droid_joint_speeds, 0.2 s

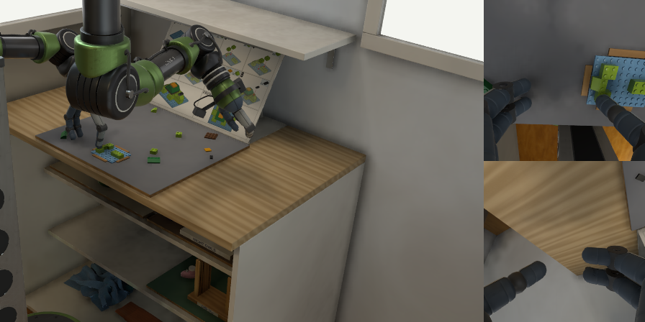R joints -15 -8 102 -48 -99 -45, 470 -248 141, 45 -21 -87, 42 91 1, 35, tips 0 -27 129, 12 26 130, -12 26 130. L joints 0 -20 98 43 -82 82, 316 140 34, 0 -4 -100, -1 -100 4, 72, tips 0 44 144, 12 -45 147, -12 -45 147. Torso joints 742. Base. Camera -642 -1063 779, 71 53 -46, 62 -78 8

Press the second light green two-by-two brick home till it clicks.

[0.00, 0.00, 0.00, 0.00, 0.00, 0.00, 0.72, 0.000, 0.000, 0.000, 0.000, 0.000, 0.000, 0.000, 0.000, 0.000, 0.01, -0.02, 0.09, -0.01, -0.06, 0.04, 0.41, 0.000, 0.003, 0.005, 0.000, 0.000, 0.000, 0.000, 0.000, 0.000, -0.001, 0.000, 0.000, 0.00]
